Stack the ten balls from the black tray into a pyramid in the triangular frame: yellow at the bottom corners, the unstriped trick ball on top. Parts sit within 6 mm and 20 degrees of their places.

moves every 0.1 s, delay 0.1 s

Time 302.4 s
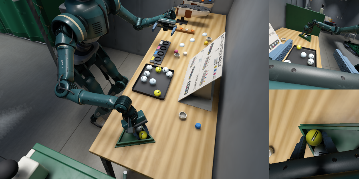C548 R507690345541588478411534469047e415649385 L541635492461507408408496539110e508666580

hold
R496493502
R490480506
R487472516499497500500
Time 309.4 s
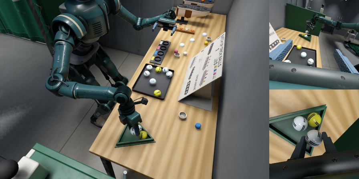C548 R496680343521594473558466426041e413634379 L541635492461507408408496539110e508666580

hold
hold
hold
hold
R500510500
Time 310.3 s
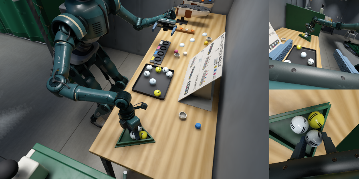C548 R496688343522594473558465426041e413636380 L541635492461507408408496539110e508666580

R499510500
R500505500
hold
hold
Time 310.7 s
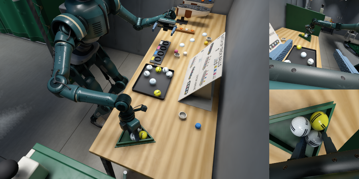C548 R496691343522594473557465426041e413637380 L541635492461507408408496539110e508666580

R500500500500500500515
R500500500500500500510
hold
hold
R499498501
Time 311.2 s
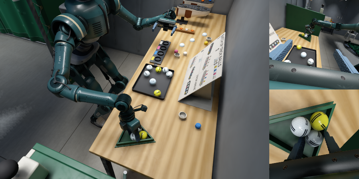C548 R496691343522594473558465426051e413637380 L541635492461507408408496539110e508666580

R497487505
R495475511
R496470524501501499500
R498472538503502499500
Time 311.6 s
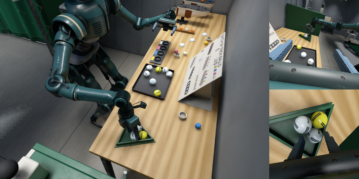C548 R495686346522594473557465426051e411635379 L541635492461507408408496539110e508666580

R501479548505504498500
R504487551506505497500
R507494553507506497500
R508497555507506497500
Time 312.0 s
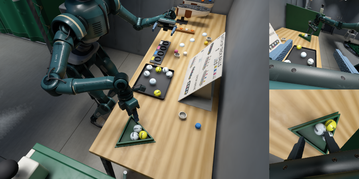C548 R496676365524594477552468421051e408633379 L541635492461507408408496539110e508666580

R509499555507506496500
R509500554507506496500
R509500554508507497500
R508500554508507497500
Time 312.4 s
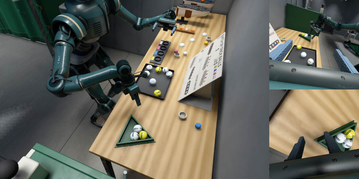C548 R500675389528595484543473414051e413637380 L541635492461507408408496539110e508666580

R508500553507506496500
R509500554507506496500
R509500553507506497500
R509500553507506497500
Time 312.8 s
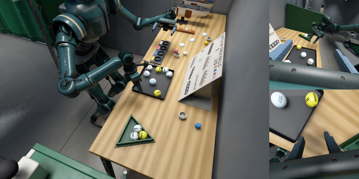C548 R504675412532594492532481407051e423644384 L541635492461507408408496539110e508666580

R509500553507506496500
R509500554507506496500
R509501553506505497500
R509504551505504497500
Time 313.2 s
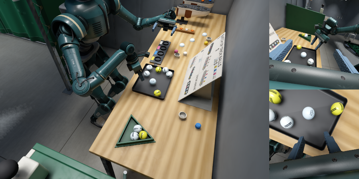C548 R509675436537593498522489403051e435651391 L541635492461507408408496539110e508666580

R510507543503503498500
R510510533
R506507518
hold
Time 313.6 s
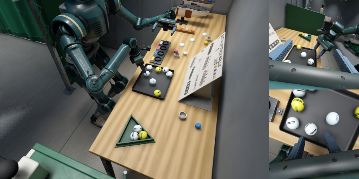C548 R514678455539592501518493402051e447656401 L541635492461507408408496539110e508666580

hold
hold
R504509500
R508519500
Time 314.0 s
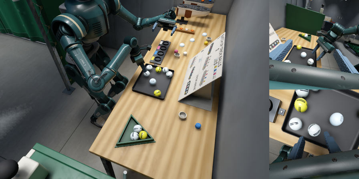C548 R514679456539592501518493402051e448657402 L541635492461507408408496539110e508666580

R509524500
R509523500
R508518500
R506513501
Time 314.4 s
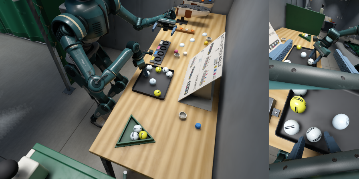C548 R518688456539592501518493402051e446660404 L541635492461507408408496539110e508666580

R503507501
hold
hold
R500500499500500499486
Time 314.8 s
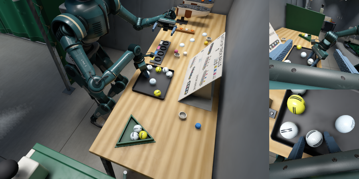C548 R519692456539592501518493402051e446661405 L541635492461507408408496539110e508666580

hold
R500500500
hold
hold
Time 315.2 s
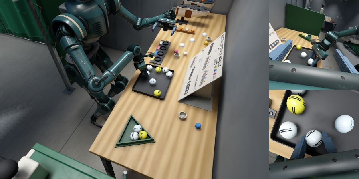C548 R519692456540592501518493402041e446661404 L541635492461507408408496539110e508666580

hold
R500486499
R499473494
R495469481500502501500
R491472467499503501500
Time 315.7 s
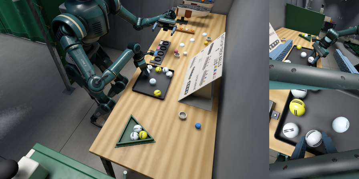C548 R519686455540592501518493402041e447659403 L541635492461507408408496539110e508666580

R489479457498505500500
R488487452498508501500
R487494449497509501500
R487498449497508501500
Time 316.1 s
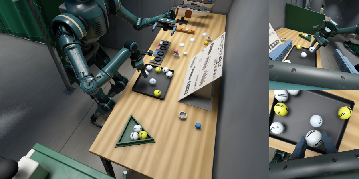C548 R514677438539592496510491401041e439652394 L541635492461507408408496539110e508666580

R487500449497508500500
R487500450497509501500
R487500450497509501500
R487500449497509501500
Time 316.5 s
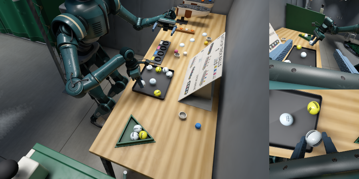C548 R508676415537592487497487401041e426647386 L541635492461507408408496539110e508666580

R487500449497509500500
R487500449497509500500
R487501450497508501500
R487500449497508501500
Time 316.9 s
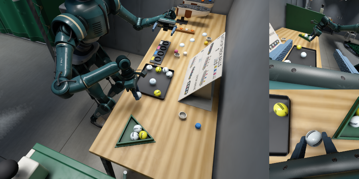C548 R502676393534592478484483403041e413641381 L541635492461507408408496539110e508666580

R487501449497509500500
R487501449496509500500
R487502451497507501500
R487503452498506501500
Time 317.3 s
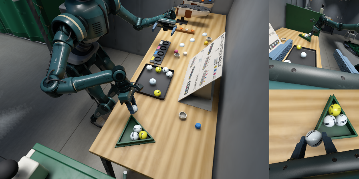C548 R495677371530591470472478407041e405636380 L541635492461507408408496539110e508666580

R489507459498504500500
R492510469
R495507483499501500500
hold
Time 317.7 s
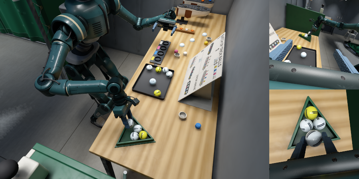C548 R490679353527590466467476409041e401634379 L541635492461507408408496539110e508666580

R500500500500500500500
hold
hold
R501510501
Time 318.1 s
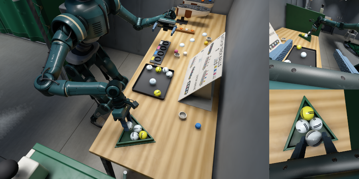C548 R490680351527590466466476409041e400634379 L541635492461507408408496539110e508666580

R502520501
R502522501
R501518500
R500514500
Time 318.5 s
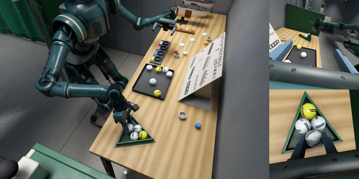C548 R490687352527590466466476409041e401636380 L541635492461507408408496539110e508666580

R500510501
R500505501
R500502500
hold
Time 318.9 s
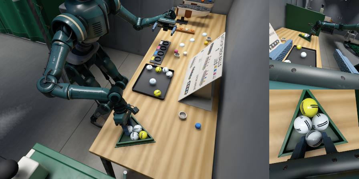C548 R490691352527590466466476409041e401637380 L541635492461507408408496539110e508666580

hold
R500500500500500500515
R500500500500500500510
hold
hold
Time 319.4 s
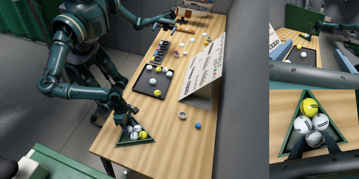C548 R490691352527590466466476409051e401637380 L541635492461507408408496539110e508666580

R498493503
R495480508
R496471518500497500500
R503469530499492501500
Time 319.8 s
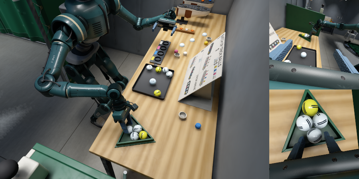C548 R489685354527590466467476409051e400635380 L541635492461507408408496539110e508666580

R511473538498487501500
R519482542498483501500
R523491542498482502500
R526495543498482502500
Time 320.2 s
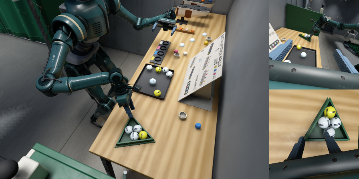C548 R495676371533590470487473405051e402634379 L541635492461507408408496539110e508666580

R526497542498482502500
R527499541498481501500
R528500541498481501500
R527500541498482502500
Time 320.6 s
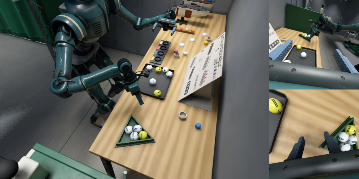C548 R507675389538590477515469406051e414640381 L541635492461507408408496539110e508666580

R528501541498482502500
R528503541498482501500
R527505537499486500500
R525509530499492500500
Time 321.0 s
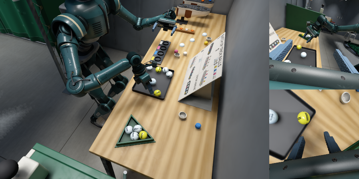C548 R520676407541590484540467414051e429645386 L541635492461507408408496539110e508666580

R519509521500496500500
R509504509500498500500
hold
hold
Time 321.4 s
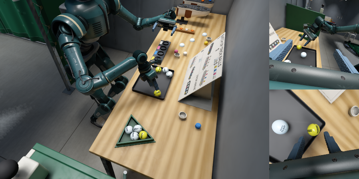C548 R527678414541590486545467417051e438647390 L541635492461507408408496539110e508666580

hold
R503510500
R507519499
R509523498
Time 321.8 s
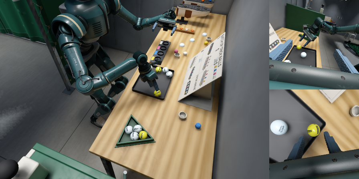C548 R527681414541590486545467417051e438648391 L541635492461507408408496539110e508666580

R509523498
R508519498
R506513498
R503507499
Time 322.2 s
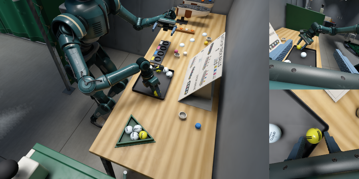C548 R531690413541590486545467417051e439651393 L541635492461507408408496539110e508666580

hold
R500500500
R500500500500500500486
hold
hold
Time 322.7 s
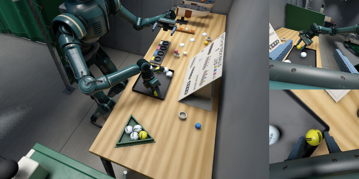C548 R532691413541590486545467417048e440651393 L541635492461507408408496539110e508666580

hold
hold
hold
R499486499
R497473495
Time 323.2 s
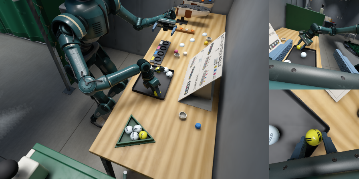C548 R532691413541590486545467417041e440651393 L541635492461507408408496539110e508666580

R490468483501500502500
R482472471501500504500
R477479462502499506500
R474488459502499508500
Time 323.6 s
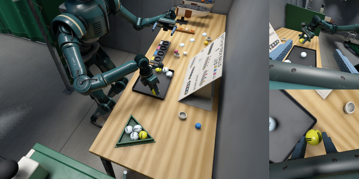C548 R526678404538592488546470417041e437645389 L541635492461507408408496539110e508666580

R473494457502499509500
R473497456503499509500
R473499455503499509500
R472500456502499509500
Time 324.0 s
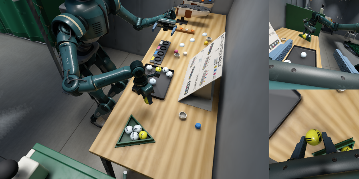C548 R514675385526596492551480416041e427639383 L541635492461507408408496539110e508666580

R472500457502499509500
R473500456502499509500
R473500455502499509500
R473501457502499508500
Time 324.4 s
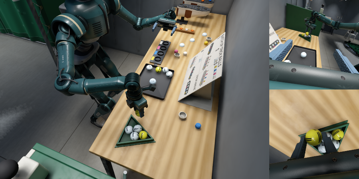C548 R501675366513599497555490417041e421635380 L541635492461507408408496539110e508666580

R473502457502499508500
R474504459502499507500
R477508464501500505500
R483510472
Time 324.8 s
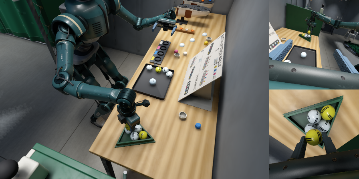C548 R489677348502600501556500417041e421632379 L541635492461507408408496539110e508666580

R491507485499500501500
R497502495
hold
hold
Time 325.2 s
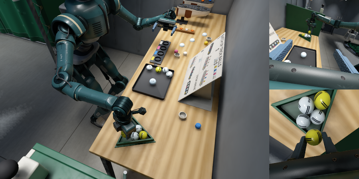C548 R485679342500600500556500417041e420631379 L541635492461507408408496539110e508666580

R500509501
R499519501
R499521501
R500516500
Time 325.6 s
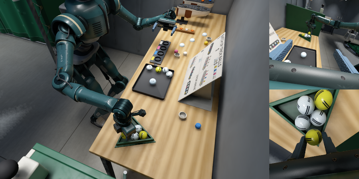C548 R485684342500600500556500417041e420633379 L541635492461507408408496539110e508666580

R500512500
R500509500
R500505500
R500502500
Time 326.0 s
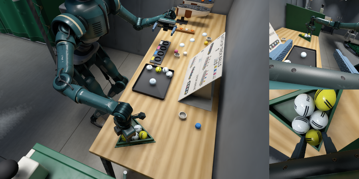C548 R485689342500600500556500417041e420634380 L541635492461507408408496539110e508666580

hold
hold
R500500500500500500514
R500500500500500500510
hold
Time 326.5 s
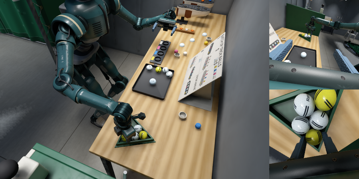C548 R485690342500600500556500417047e420635380 L541635492461507408408496539110e508666580

hold
R500498500
R501486502
R502474506
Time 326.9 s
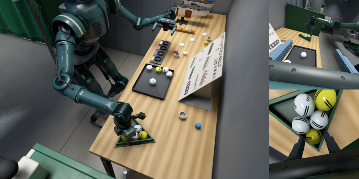C548 R485689342500600500556500417051e420635380 L541635492461507408408496539110e508666580

R507470520501502499500
R512474535502505499500
R515482544503509498500
R517489548503512497500
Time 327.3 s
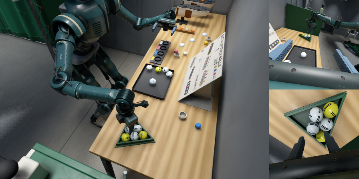C548 R489677353502600501552500415051e419632379 L541635492461507408408496539110e508666580

R517495550504514496500e501510503
R518498550505516495500
R518500550505516495500
R518500551505516495500
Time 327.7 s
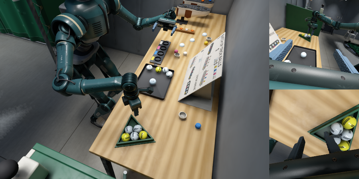C548 R497675375510599506532502405051e419635380 L541635492461507408408496539110e508666580

R518500551505516495500
R518500550505516495500
R518500549504516495500
R517500550504516496500
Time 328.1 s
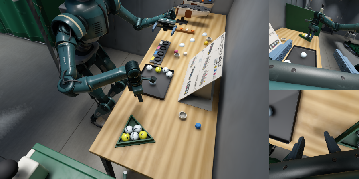C548 R506675397519598509509507401051e423640382 L541635492461507408408496539110e508666580

R518500550505516496500
R518500548505516495500
R517500549504516495500
R517500549504515495500
